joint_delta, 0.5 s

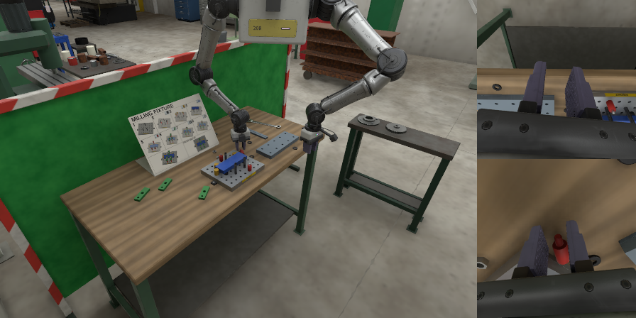R joints -13 25 -54 94 4 -66 34, 142 -135 908, 0 0 -100, -38 92 0, 25. L joints 56 42 -116 107 44 -57 -48, 321 209 1039, 0 0 -100, 73 -68 0, 27. Torso joints 728. Base. Camera 1450 66 1739, -81 -13 -57, -16 99 -1

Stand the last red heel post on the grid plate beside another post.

R505490498467499523495500 B500500500
